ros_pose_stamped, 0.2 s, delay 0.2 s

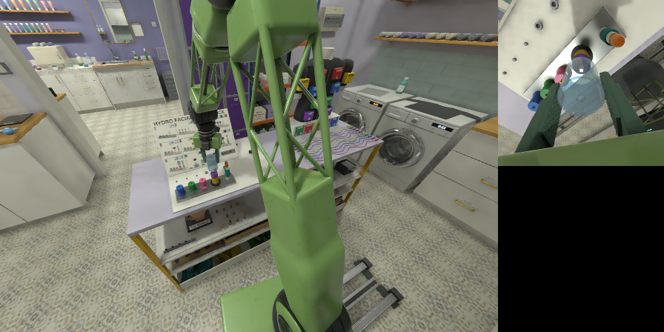R 654 175 1015, 1 0 -100, -34 -94 -1, 49. Base. Head -16 40. Camera 21 172 1495, 74 -21 -64, -27 -96 0
pose: {position: {x: 0.6544, y: 0.1750, z: 1.0145}, orientation: {x: -0.985, y: 0.173, z: -0.004, w: 0.002}}
gripper: {position: 0.0490}
base: {forward: 0.0000, left: 0.0000, turn_left: 0.000}
head: {pan: -0.273, tilt: 0.697}

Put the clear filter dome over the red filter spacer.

pose: {position: {x: 0.6540, y: 0.1749, z: 0.9694}, orientation: {x: -0.985, y: 0.173, z: -0.004, w: 0.002}}
gripper: {position: 0.0461}
base: {forward: 0.0000, left: -0.0001, turn_left: 0.000}
head: {pan: -0.274, tilt: 0.697}
